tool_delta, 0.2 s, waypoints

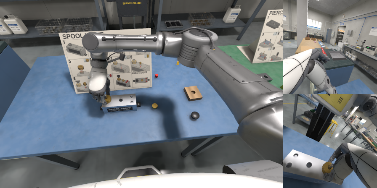R -158 491 329, 1 100 0, -16 0 -99, 20, tips 14 23 134, 18 72 136, 6 47 76, -11 43 68. L -544 248 232, -14 66 74, 98 17 3, 104, tips 9 10 133, 25 -112 135, 6 -113 135, -11 -113 131. Base. Head -6 54. Camera 578, 0 81 59, 100 0 0

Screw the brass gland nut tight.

R500499500499499547486t502524494i503478493m500500498r500500498 L500500500500500500500 B501501500 E501500
